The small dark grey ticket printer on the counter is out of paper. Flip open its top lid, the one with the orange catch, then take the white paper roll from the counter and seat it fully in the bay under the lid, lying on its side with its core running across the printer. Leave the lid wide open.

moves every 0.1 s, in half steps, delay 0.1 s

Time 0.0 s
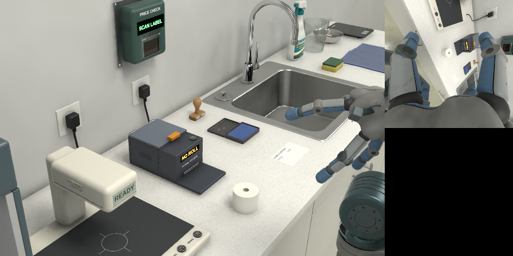C529 R567626458444573540524469592160t500407658i593500658m500593658r407500658e643627430

hold
Ri503500499r497500499
Ri511500495r489500495
Ri518500490r482500490
Ri522500486r478500486
Ri515500490r485500490
Ri512500491r488500491
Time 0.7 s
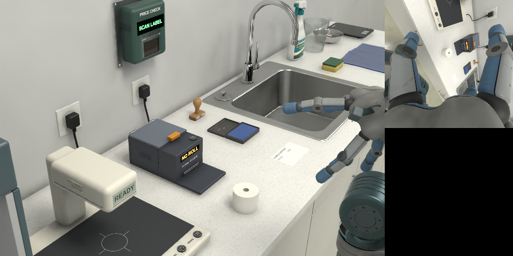C529 R567626458444573540524469592160t500407658i609500649m500593658r391500649e643627430

Ri508500494r492500494
Ri506500495r494500495
Rt500501500i504500496m500499500r496500496
R489498511494502497500t500512500m500488500
R472492531486504494500
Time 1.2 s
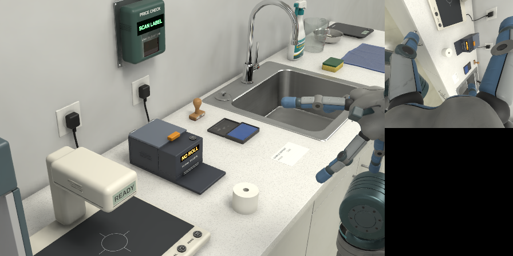C529 R567626458444573540524469592160t500408658i623500639m500592658r377500639e643627430

R452494554480506492500t500511499m500489499
R438500571477508492500t500511499m500490499
R431508578479508493500t500512500m500489500
R431514581482508496500t500512500m500488500
R434522581483508497500t500513500m500488500
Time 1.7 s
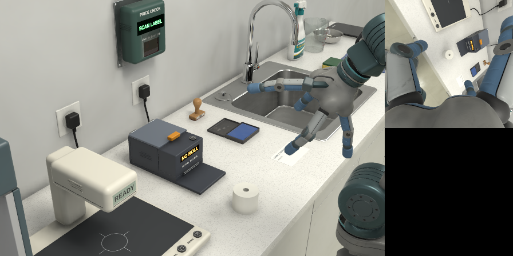C529 R552626475453584528529485595126t500429657i624500638m500574658r376500638e634614442

R435526579484508499500t500512500m500488500
R435530579487508499500t500512500m500488500
R437534578489510500500t500512500m500488500
R438538577492510500500t500512500m500488500
R442540578493510501500t500512500m500488500
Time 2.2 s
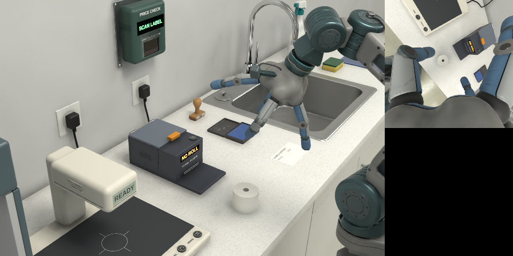C529 R535635496457588519536497593089t500448657i624500638m500556658r376500638e614603446

R444540579494510500500t500512500m500488500
R442540578496512501500t500505500m500488500
R441542577497512500500t500505500m500495500
R439542575500512500500m500494500
R438540577501512501500t500505499i500500501m500494498r500500501
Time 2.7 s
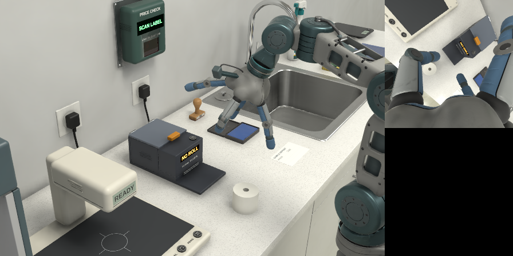C529 R521645515460590517544502590062t500460657i624500638m500541658r376500638e598598457

R438540577501512501500t500510497i498500502m500484495r502500502
R438538577500512500500t500499500i500500501m500499500r500500501
R437538575503512500500
R437538575504512499500i501500499r499500499
R434538572503512497500t500498501
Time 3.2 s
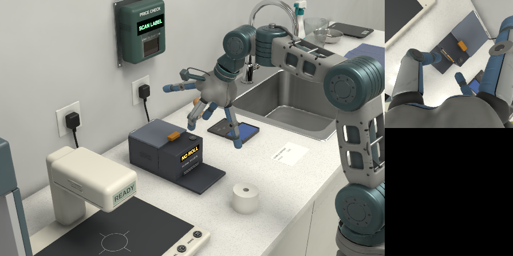C529 R503657538464591521554502584054t500463657i624500638m500536657r376500638e581602474

R441536562501510499500
R455532545501508499500
R475518523
R489508509501502501500
R499500501
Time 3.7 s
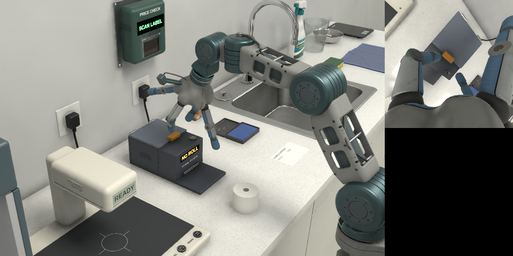C529 R491665550468592524560500580056t500462658i624500638m500537657r376500638e567611488

hold
hold
hold
R494514503
R490530504e487512499
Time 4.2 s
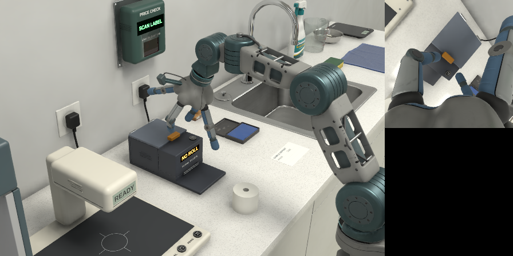C529 R491665550467591524560500580056t500462658i624500638m500537657r376500638e567611487

R487542504500498500500
R487542504
R492534509
R493526507
R494514503
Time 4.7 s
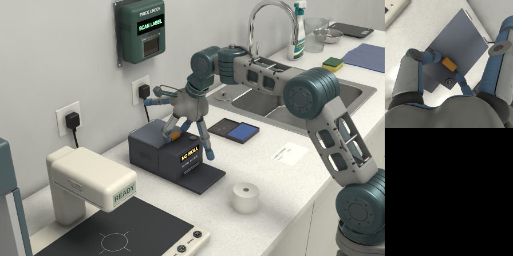C529 R488675552467591524560500580056t500462658i624500638m500537657r376500638e564614488

hold
hold
Rt500506500m500495500
Rt500512500m500488500
R501502501t500513500
Rt500502500m500495500
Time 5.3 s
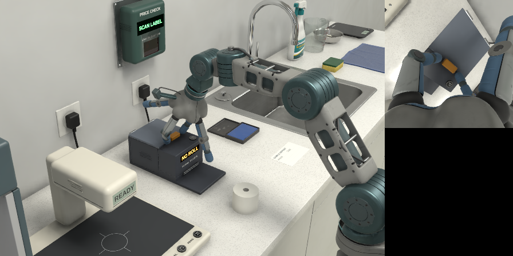C529 R488676552467591524560500580047t500467658i624500638m500533657r376500638e563615489

Rt500510496i498500502m500486494r502500502
Rt500519490i495500504m500472485r505500504
Rt500526485i493500506m500464477r507500506
Rt500525486i493500506m500465478r507500506
Rt500525487i493500505r507500505
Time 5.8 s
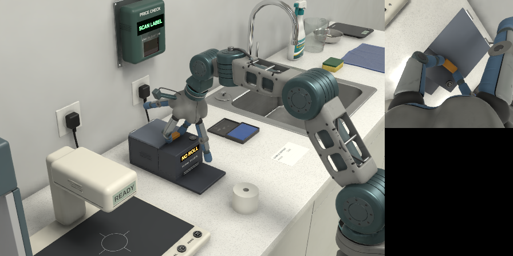C529 R488676552467591524560500580033t500474656i620500642m500526656r380500642e564615489

Ri493500505r507500505
R501498501i493500505r507500505
R501494501501500501500i493500505m500465478r507500505
R501488501503500503500i493500505r507500505
R500476503503500506500i494500504r506500504
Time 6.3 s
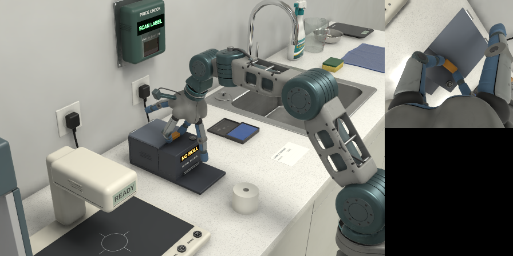C529 R487676552467591524560500580033t500474656i610500649m500526656r390500649e564615489

R497462503506500508500
R493456507509500511500i499500500r501500500
R487442510511500514500
R476434518511500517500
R468432527514500520500i497500502r503500502
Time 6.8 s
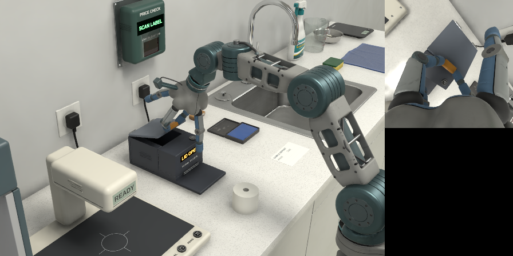C529 R486666553460587530560500580033t500474656i604500653m500526656r396500653e566612486

R458438534516500521500i495500502r505500502
R452446537516500521500
R445456544516500521500
R439466547516500521500i497500501r503500501
R439480547514500520500
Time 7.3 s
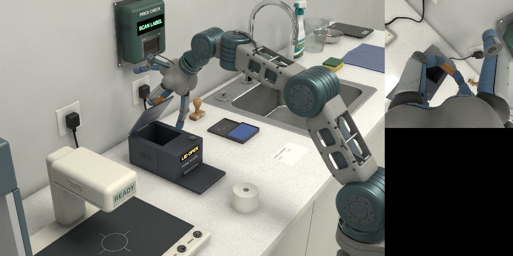C529 R474651562446574540560500580033t500474656i600500655m500526656r400500655e564615490

R441490545514500520500
R448500541513500518500
R453506535511500517500
R463508528510500513500
R473510521507500510500
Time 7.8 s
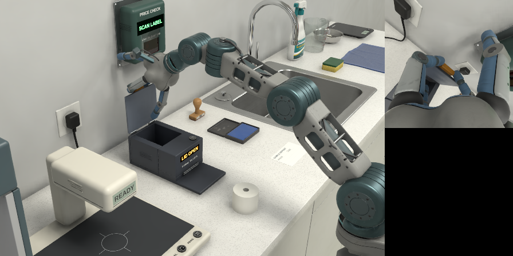C529 R459648573435559548560500580033t500474656i598500655m500526656r402500655e556624498

R484506513
R492504509503500503500
hold
hold
hold
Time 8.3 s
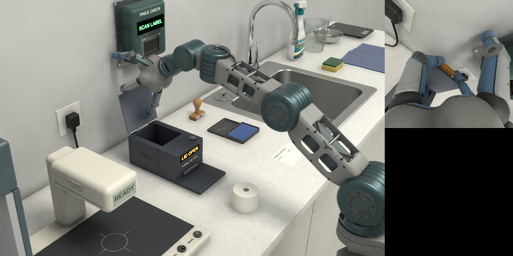C529 R455649576433555550560500580033t500474656i598500655m500526656r402500655e554629501

R500498503t500513495m500481491
Rt500501500m500501500
R499494501t500498500m500502500
R499492501t500496500m500504500
R499486501t500489500i508500496m500510500r492500496
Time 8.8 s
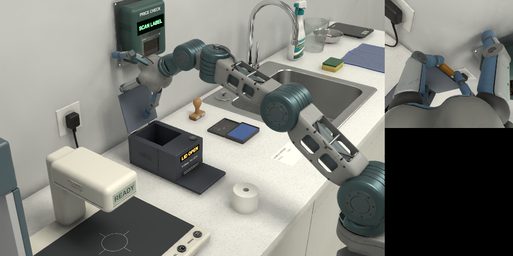C529 R454649576433555550560500580038t500471657i598500655m500529657r402500655e554629501

R500482500t500475500i514500492m500523501r486500492
R500474500t500467500i519500488m500532501r481500488
R503468497t500464500i517500489m500538500r483500489
R517464486499500499500t500471500i513500491m500533500r487500491e507484487
R537466472497500497500e525448460
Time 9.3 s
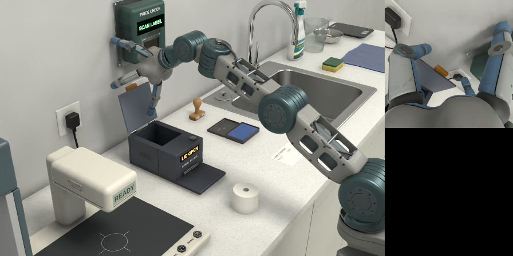C529 R455642576433555550560500580115t500431658i618500643m500565658r382500643e553632503

R556476455494500492500i504500496r496500496
R571490449490500487500
R579504446486500480500t500499500
R580514442483500477500i501500499r499500499
R579524440483500477500
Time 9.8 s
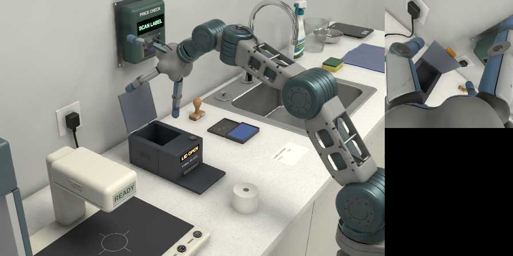C529 R472639564439565545559500580142t500419657i623500639m500581658r377500639e564615490

R576528443484500479500
R565524455487502482500
R547520467489500486500
R525514483493500490500
hold
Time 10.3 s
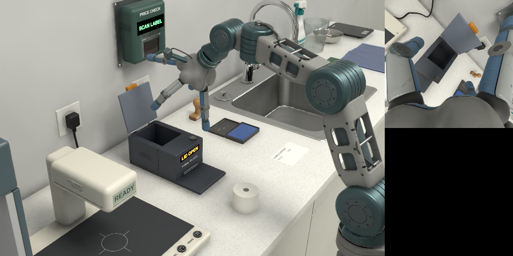C529 R488645551450578537560500580143t500419657i624500638m500581658r376500638e574606480

hold
hold
Rt500496502i504500496m500499502
Rt500489498m500511497r510500509
Rt500487498m500516495r512500510
